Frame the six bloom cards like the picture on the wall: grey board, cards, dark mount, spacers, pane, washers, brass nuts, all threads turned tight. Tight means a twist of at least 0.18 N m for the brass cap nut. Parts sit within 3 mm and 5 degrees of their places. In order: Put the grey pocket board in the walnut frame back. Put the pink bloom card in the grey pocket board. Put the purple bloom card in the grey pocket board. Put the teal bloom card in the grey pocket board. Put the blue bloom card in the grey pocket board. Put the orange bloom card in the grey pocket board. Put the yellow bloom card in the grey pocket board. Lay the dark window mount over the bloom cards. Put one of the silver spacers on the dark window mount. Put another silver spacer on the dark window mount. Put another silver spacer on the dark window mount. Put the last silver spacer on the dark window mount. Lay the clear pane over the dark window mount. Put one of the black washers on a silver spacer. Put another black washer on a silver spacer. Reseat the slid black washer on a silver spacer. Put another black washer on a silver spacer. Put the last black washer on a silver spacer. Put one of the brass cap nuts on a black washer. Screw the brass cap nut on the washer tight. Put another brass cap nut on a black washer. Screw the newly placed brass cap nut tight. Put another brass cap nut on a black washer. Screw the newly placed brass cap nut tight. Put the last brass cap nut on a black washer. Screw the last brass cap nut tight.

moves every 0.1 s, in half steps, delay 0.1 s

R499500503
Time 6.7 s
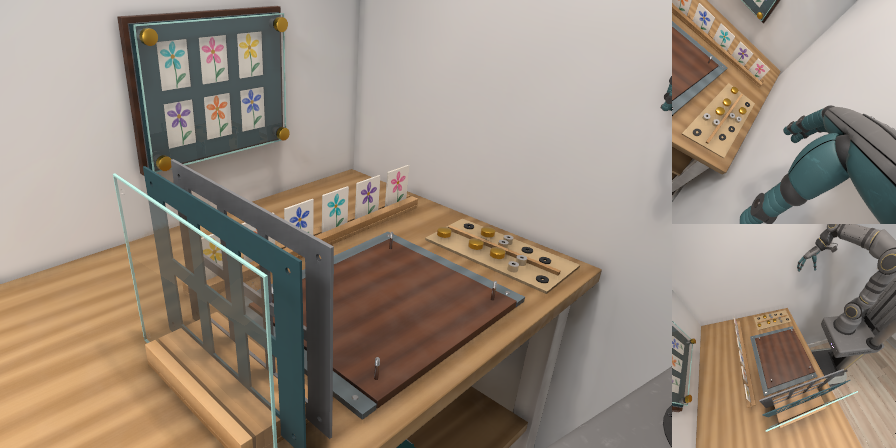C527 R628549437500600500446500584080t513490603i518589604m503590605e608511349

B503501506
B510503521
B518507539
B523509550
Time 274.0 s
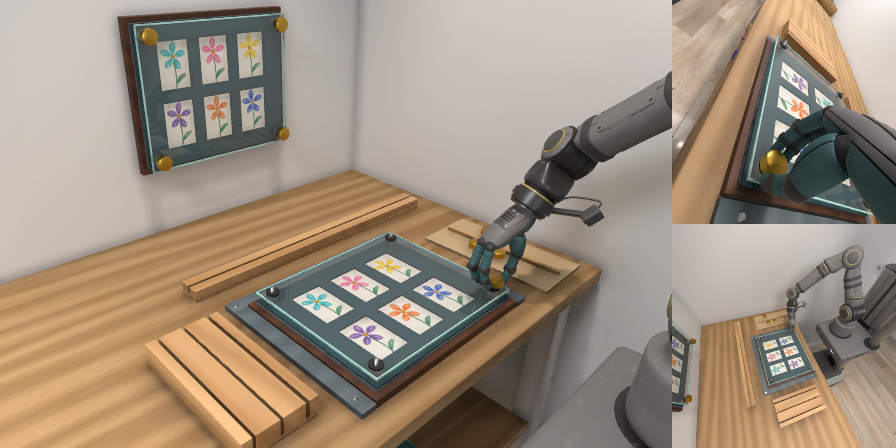C527 R564614430500600501401500484021t512521604i520555605m505554605e616517381

R503502501500592500500t501513497
R503502501499552498500t501514497i500496499m500497499
Rt502512497
Rt502509498i500497499m500497499
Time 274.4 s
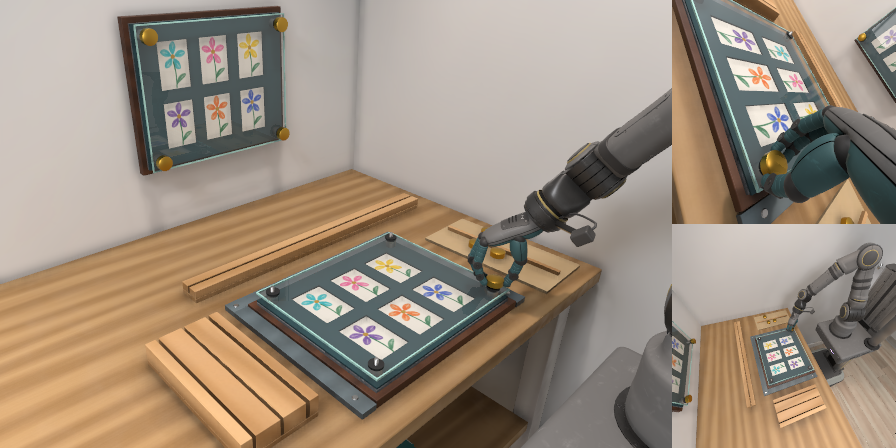C527 R564614430501600501405500532020t511523604i520555605m505555605e609513372

hold
hold
R497498502500460500500t501504499i499498499m500498499
R496498500500418500500t499500500i500499500m500499500
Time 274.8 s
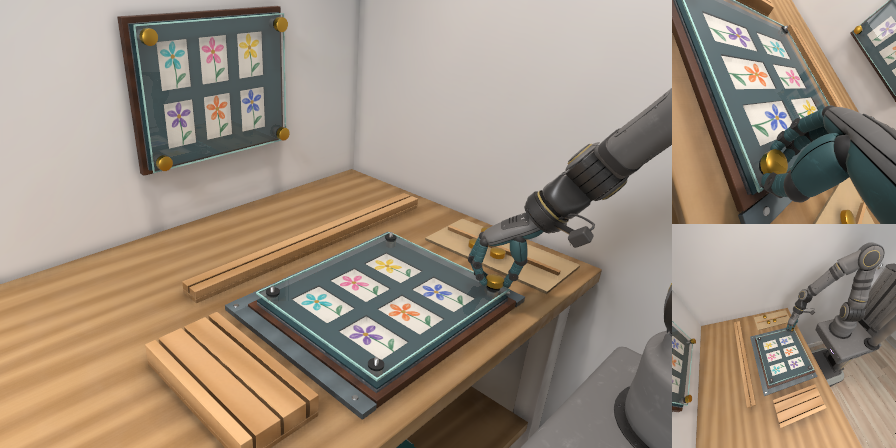C527 R564614430501600500406501533020t512522604i521555605m505555605e610513372

R498500501498386501500t500499500i500501500m500501500
R501502502499374498500i500503500m500503500
R503504501499370498500t500501499i500504500m500504500
R503504501498370497500t499500499
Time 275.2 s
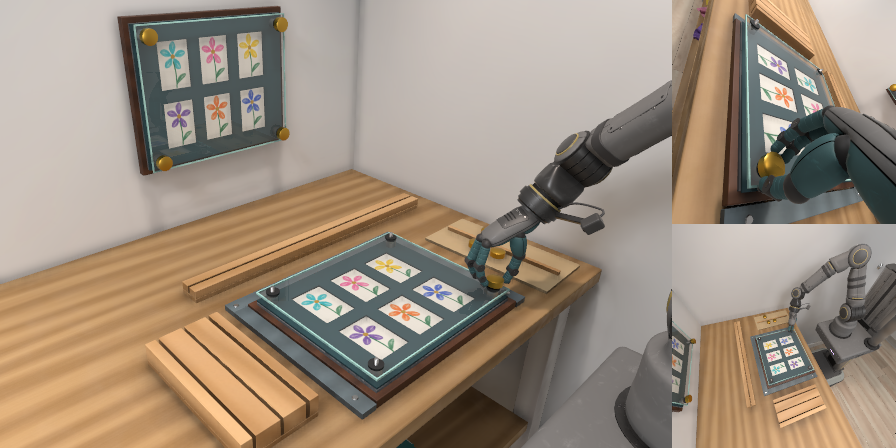C527 R563613430499600501402500483024t512519605i520556605m505556605e617518383

R503504501498370497500
R501502502499370498500
R501502502499370498500
R501500502499370498500t501500500m500501500
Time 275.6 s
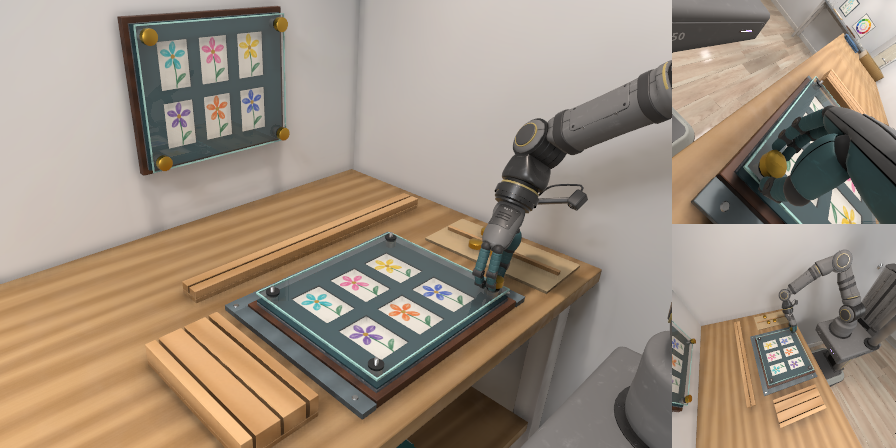C527 R564614430500600500438500421027t511519604i520559605m505558605e617528398

R500500500499370498500
R500500500499370498500t501500501
R500500500499370498500
R500500500500378500500
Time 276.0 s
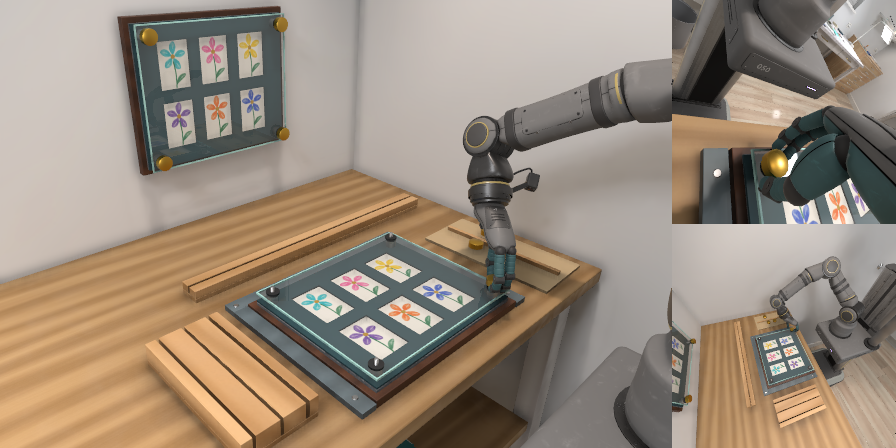C527 R564614430500600500516500401028t512518604i520559605m505559605e608535408

R498498501500412500500
hold
hold
hold
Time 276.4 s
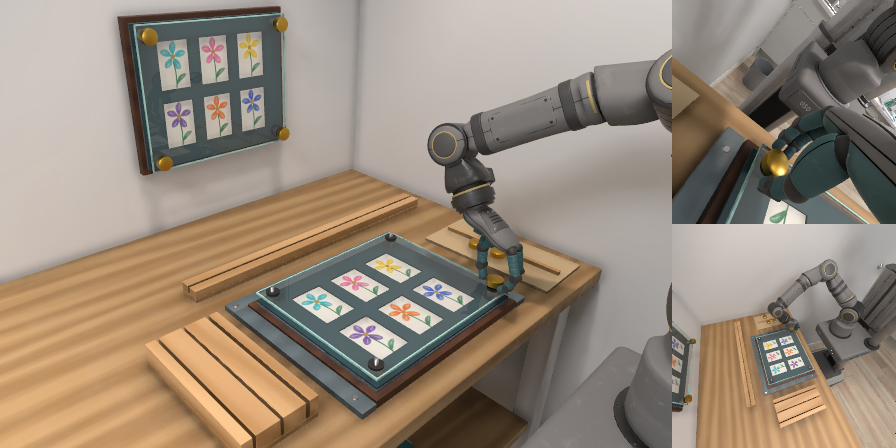C527 R564614430500600500558500418028t512519605i520559605m505559605e604535409

R500500500502498499500
hold
hold
hold
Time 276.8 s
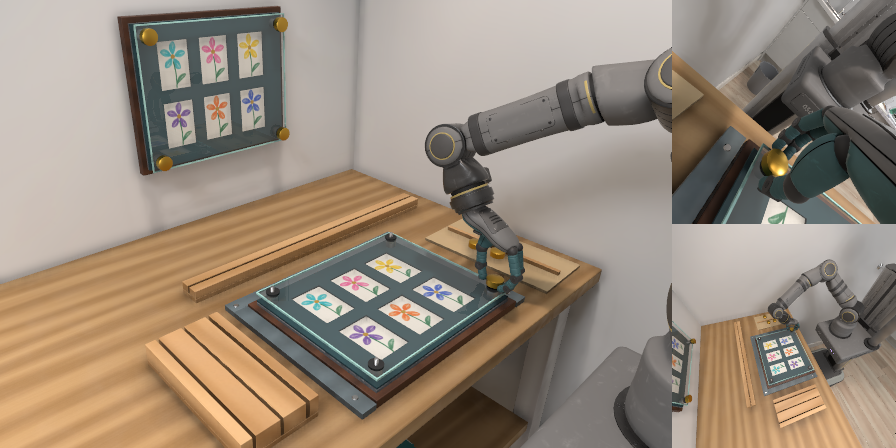C527 R564614430500600501560500420028t512519605i520559605m505559605e604535409

R500500500500502500500t500506500i500496501m500496501
R500500500500510500500
R501500502500542500500i500496500m500495500e517506501
R501500502500580500500t501504499i499499499m500499499
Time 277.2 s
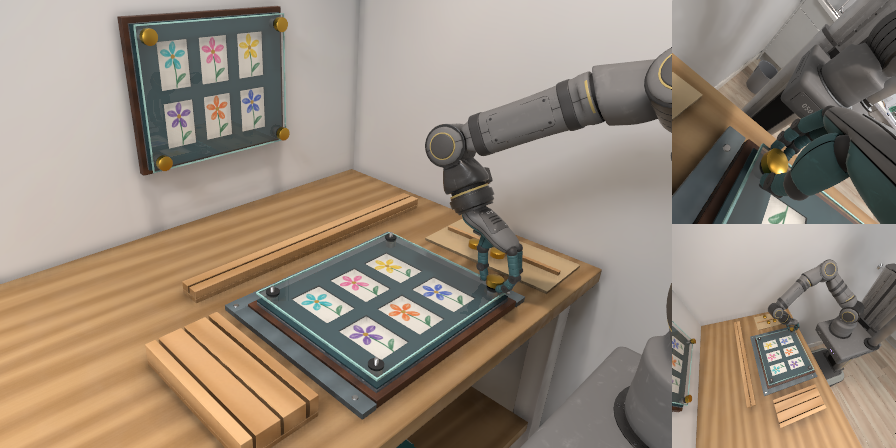C527 R564614430501600501555500416022t512522605i521557606m505557606e604535409

R501500502500608500500t501508497i499497498m500497498
R499500503498624501500t502512496i499495498m500495497
R498498501499628503500m500495498
R498498501501630502500t501512497i499495499m500495498
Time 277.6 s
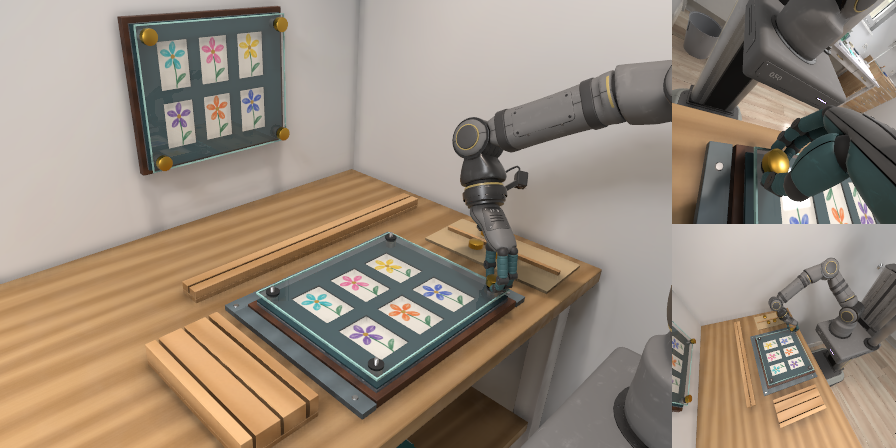C527 R564614430500600500494500400020t513524604i520556605m505556605e611534406

R500498500500630500500
R498498501500632500500
R498498501498632501500
R498498501501630502500
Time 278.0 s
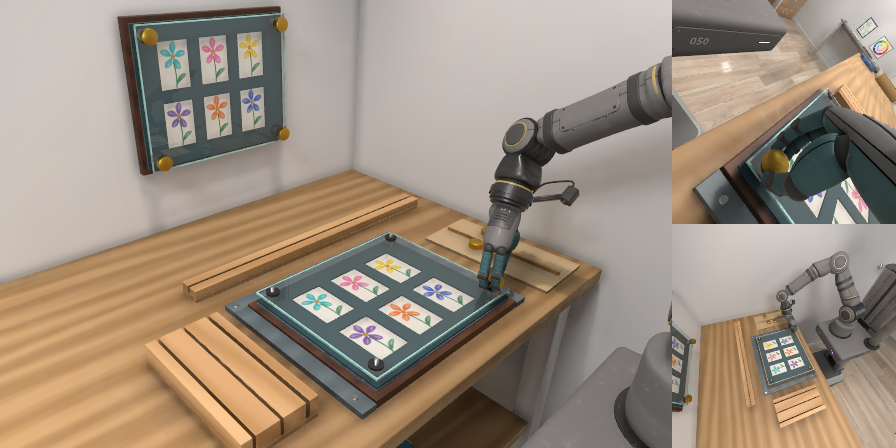C527 R564614430501600501435501424020t513523604i520556605m506556605e617529399

R498498501501630502500
R498498501500630500500t501514496i499495499
R498498501500630500500e464446400
R498498501500624500500
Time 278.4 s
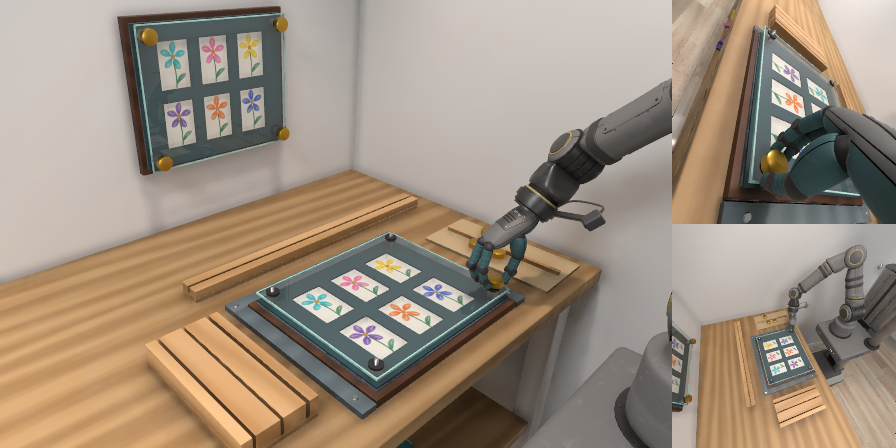C527 R564614430500600500400500496020t512522604i520555605m506555604e616517380

R500500500500590500500t502514496i499496499
hold
hold
Rt502513497i499497499m500496499
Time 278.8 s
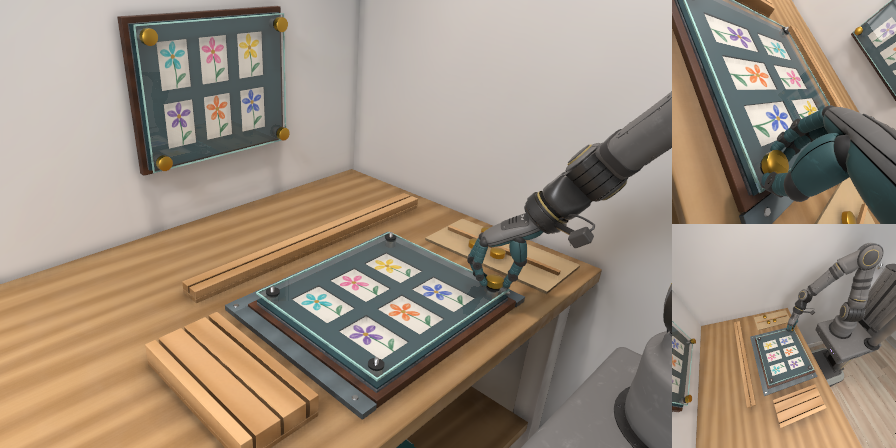C527 R564614430500600500406500534019t512523604i520555605m505555604e610513372

Ri499496499
Rt503514496
R497498502500478500500t501507498i500498499m500498499
R497498502500440500500t500500499i500499500m500499500
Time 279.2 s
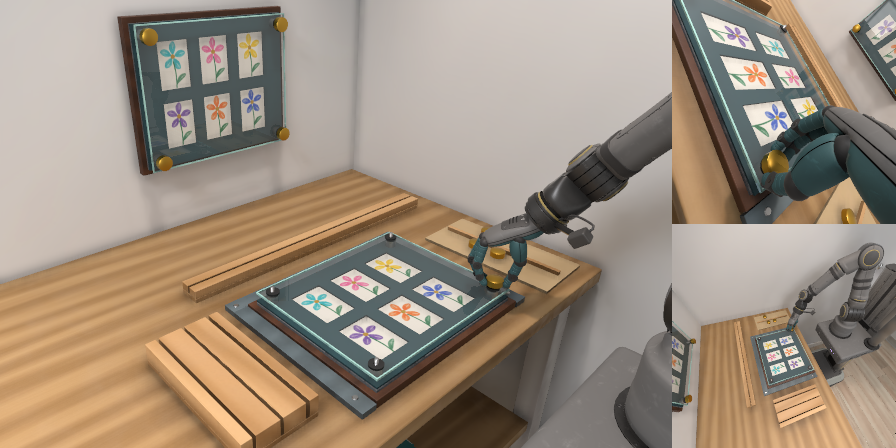C527 R564614430500600500405500533020t512523604i520555605m506556605e611513372

R497498502500404500500t500499500i500501500m500501500
R499500503499380498500t499500500i500502500m500502500
R501502502499372498500t499500500i500504500m500503500
R503504501499368498500
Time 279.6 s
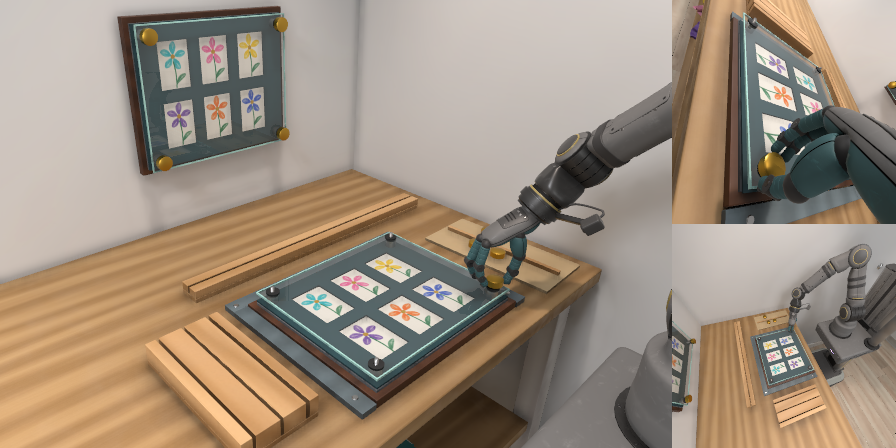C527 R563614430499600501403500475026t512518605i520557605m506557604e618520385

R503504501499368498500m500501500
R503504501501368497500
R501502502501368497500t499502499
R501502502501368497500t500500499
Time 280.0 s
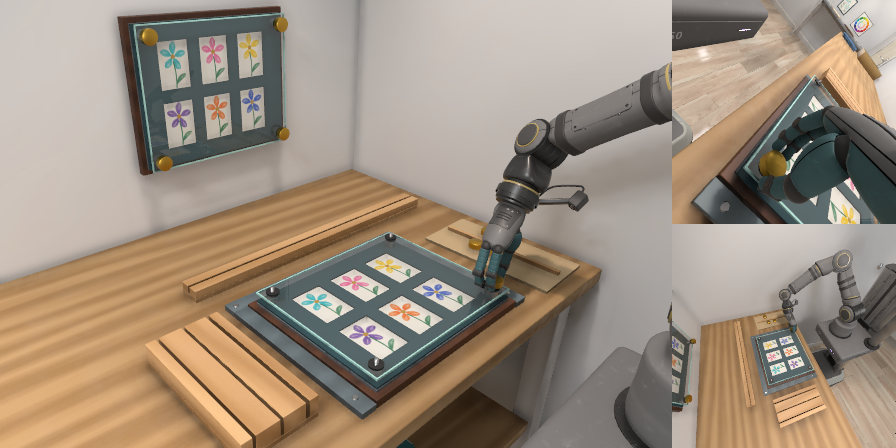C527 R564614430499600501445500417026t512519605i520559605m506558605e617529399

R501500502499370498500m500501500
R500500500499370498500t501499500
R500500500499370498500
R500500500499370498500m500501501
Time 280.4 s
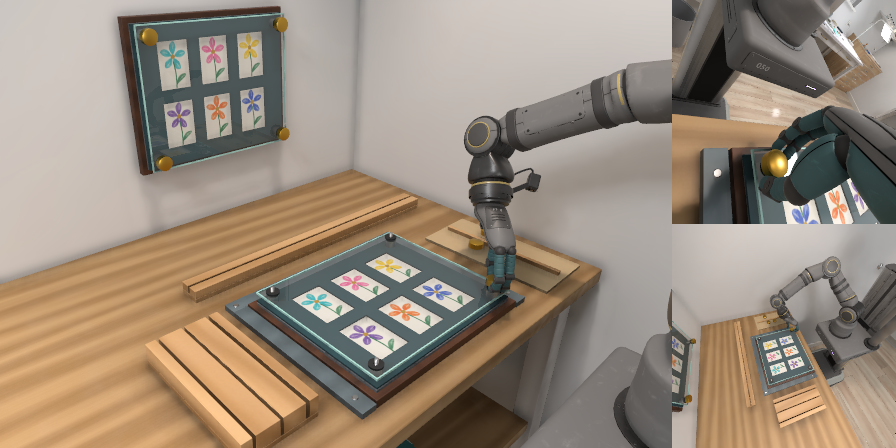C527 R564614430499600500506500400027t512519604i520559605m506559605e612534406

R498498501499392498500
R498498501499432498500
hold
R500500500502490499500
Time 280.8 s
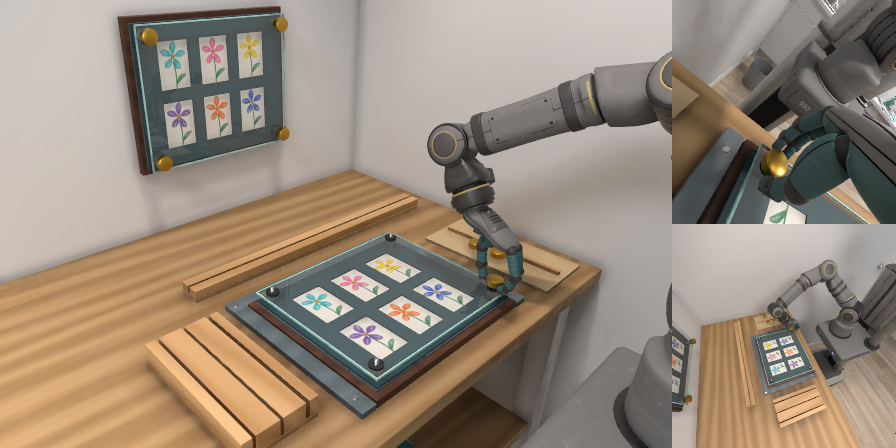C527 R564614430500600500557500418028t513519604i520559605m506560605e605536409

R500500500
hold
Rt500502501i500499501m500497500
Rt500504501i500496501m500494500
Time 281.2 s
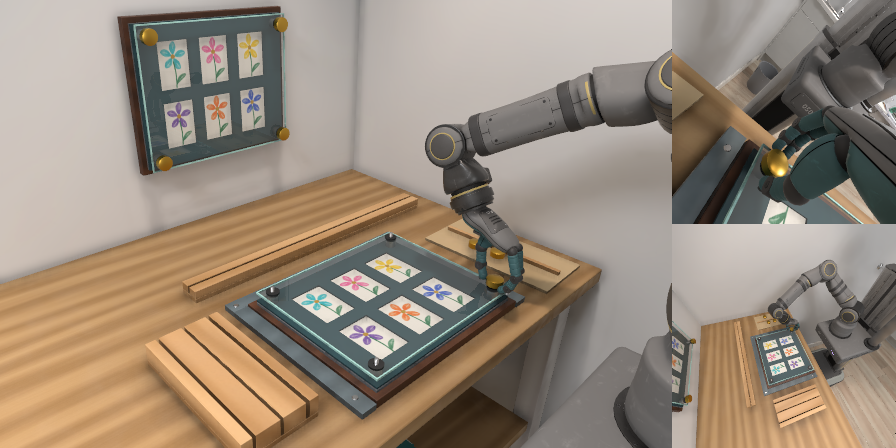C527 R564614430501600501560500420028t513519604i520559605m506560605e604536409

R500500500500508500500t500505500i500496500
R500500500500542500500t500503499i500498499m500498499
R500500500500580500500t501507498i499497499m500497498
R501500502500610500500t501512497i499494499m499495498
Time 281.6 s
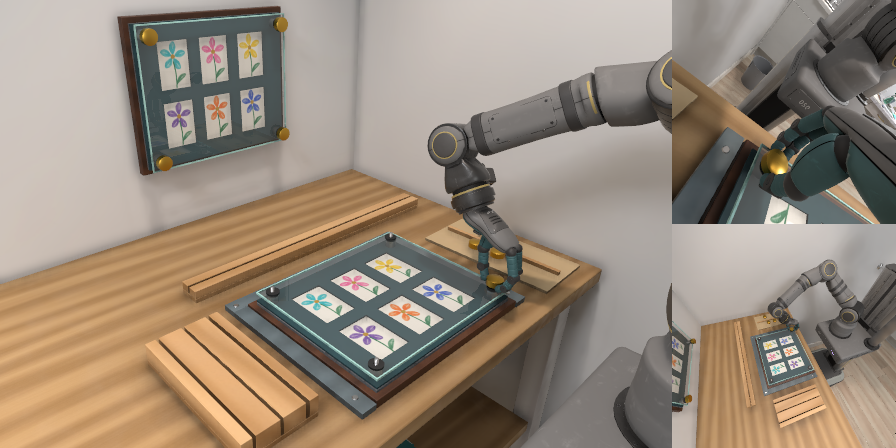C527 R564614430501600501550500413022t512521605i520556605m506556605e605536409

R499498503500624500500t501510498i499495499
R499498503501628502500
R498498501501630502500e555470456
R500498500501630502500
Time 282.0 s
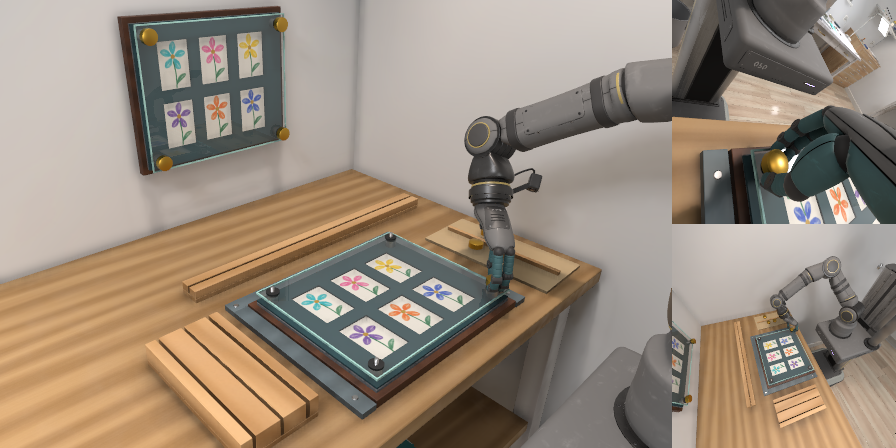C527 R564614430501600501485501401020t512523604i520556605m505555605e611533406

R500498500498630501500
R499498503498630501500
R499498503498632501500
R501498502501632502500
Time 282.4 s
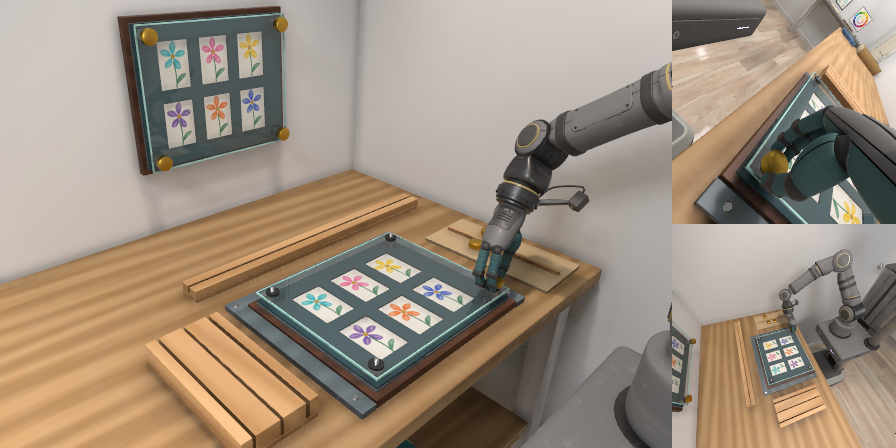C527 R564614430501600500422501437020t512522605i520555605m505555605e619527396

R500498500501630502500
R498498501501630502500
R500500500500624500500t502512497
R503502501499590498500t503514496i499495499
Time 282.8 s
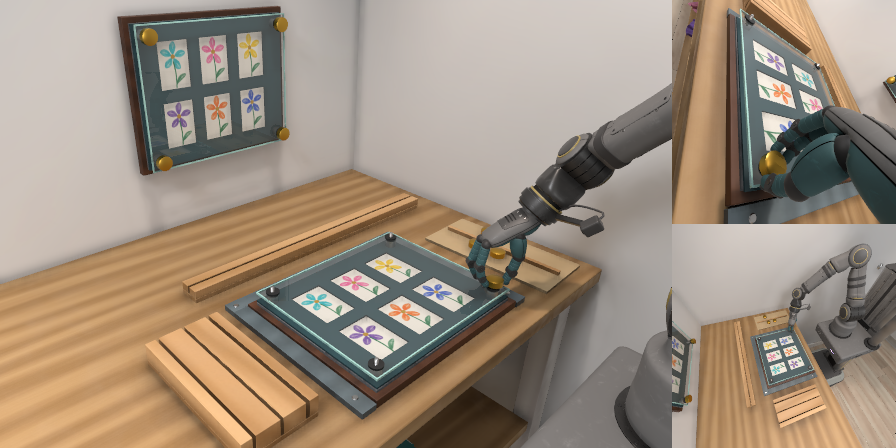C527 R564614430500600501401499514020t511521605i520555605m505553605e615515377

R502502499499550498500t504516496
Rt504514496m500497499
Ri499494498
Ri499493498
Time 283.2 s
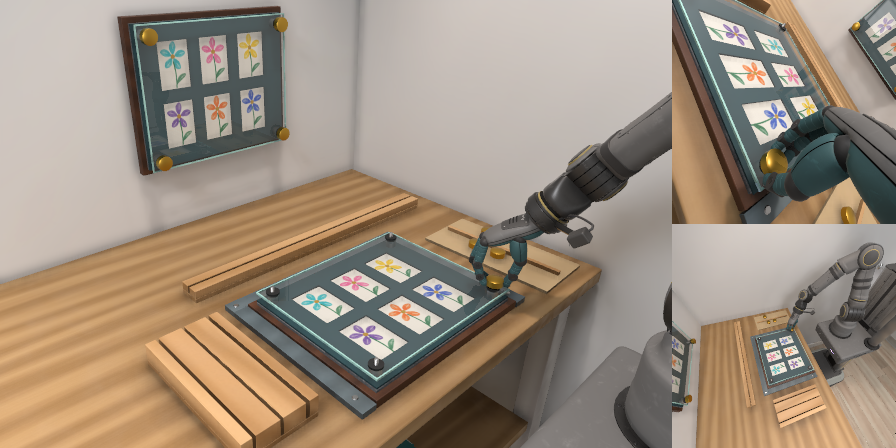C527 R564614430500600500407500536018t511524604i520556605m505554605e611513372

hold
R496498500500476500500t502506498i500496499m500498499
R496498500500438500500t500501500i500500501m500499500
R496498500500400500500t500499500i500501500m500501500
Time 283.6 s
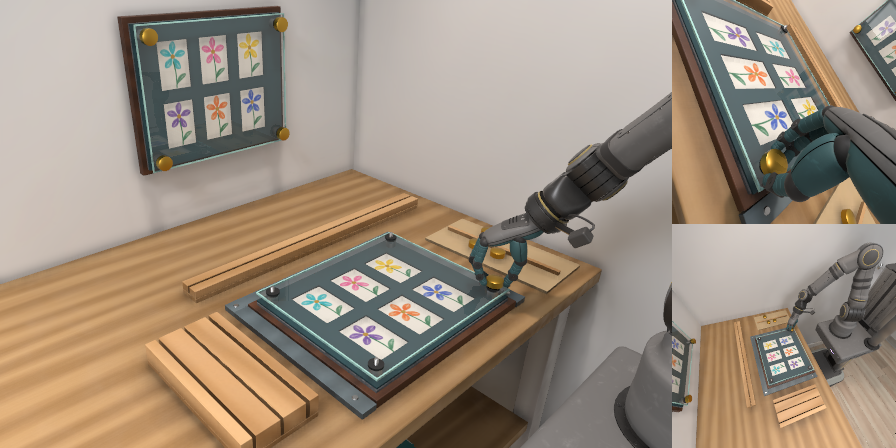C527 R564614430500600500405500531019t511523604i520556605m505554605e611513372

R497500499500378500500i500502500m500502500
R500502500499368498500t500500499i500503500m500503500
R501504502499366498500t499500499i500504500m500504500
R503504501501366497500i500502500m500503500
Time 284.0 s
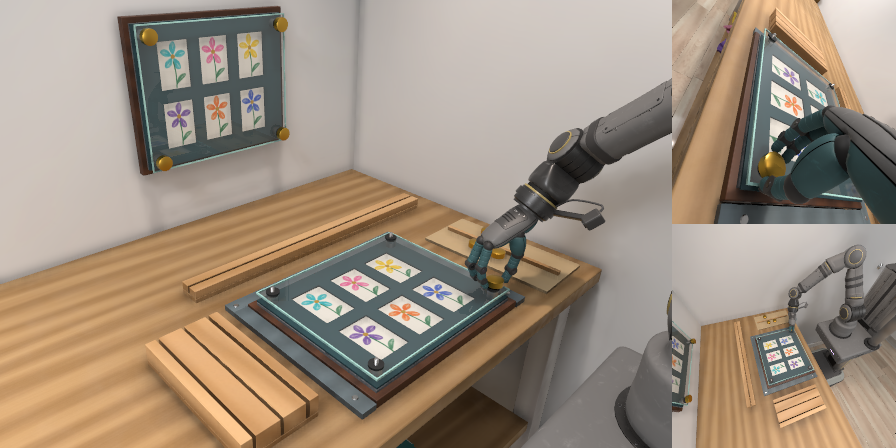C527 R563614430499600500409500459026t511519604i520559606m505557605e619522389

R503502501501366497500
R503502501501366497500
R501502502499366498500
R501502502499368498500
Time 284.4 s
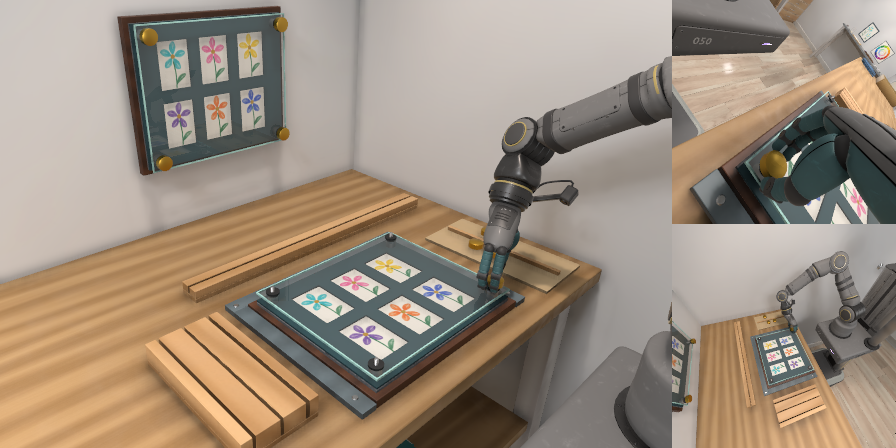C527 R564614430500600501453501412027t511519604i520560606m505558605e617529399

R499500503499368498500t501500500m500501500
R499500503499370498500
R498498501501368497500t502500501
R498498501501392497500
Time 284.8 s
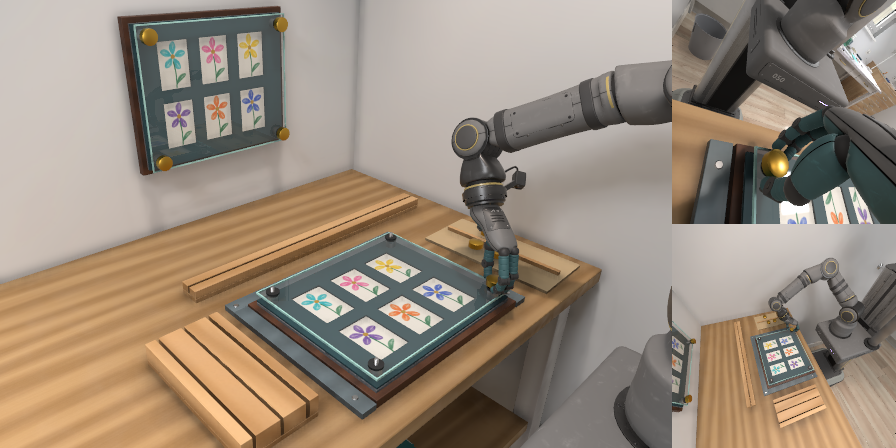C527 R564614430500600500534500406028t512519604i520560606m505559605e607535409

R500498500499430498500
hold
hold
hold
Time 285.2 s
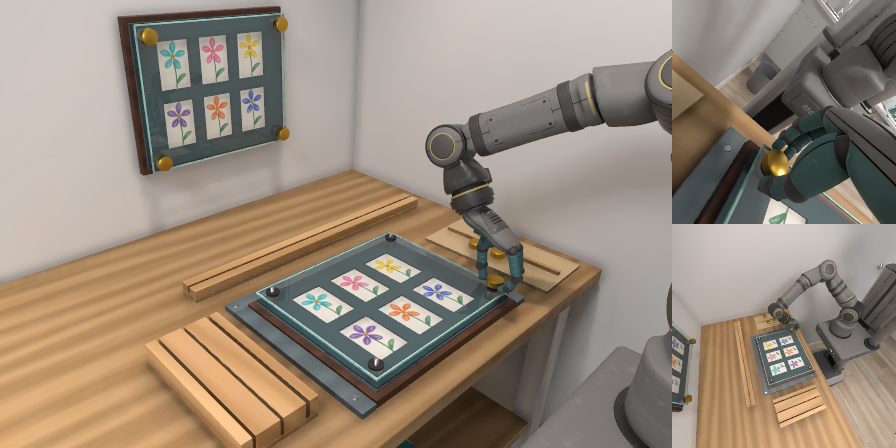C527 R564614430500600500561500420028t512519605i520560606m505559605e604536409

Rm501501501
Rt500504500i500497500m501498501
Rt500506500i500494500m500496500
R498500501500510500500t500503500i500497500m500497500
R498500501500546500500t500505499i500497499m500497499
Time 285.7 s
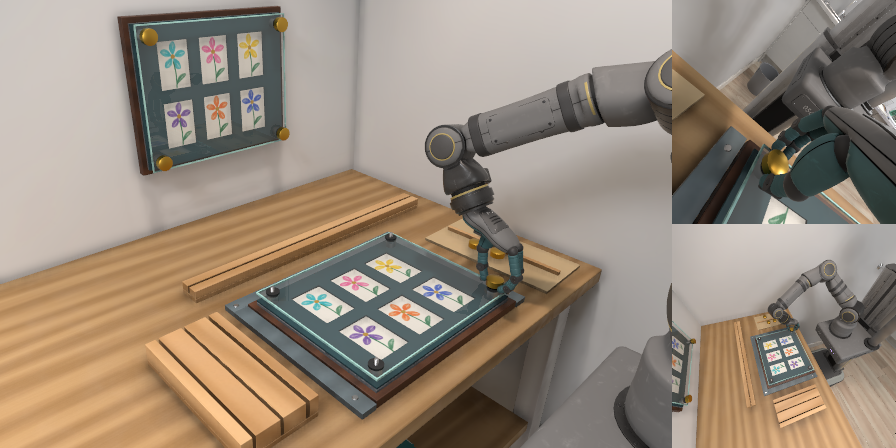C527 R564614430500600500561500420023t513522605i520557606m505558606e604536409

R498500501503590501500t501510497i499495498m500496498
R501500502503622501500t501514496i499493498m500494498
R501498502500638500500t502509498i499495499m500497499e558484472
R501498502498644501500t503509498i499495499m500497499
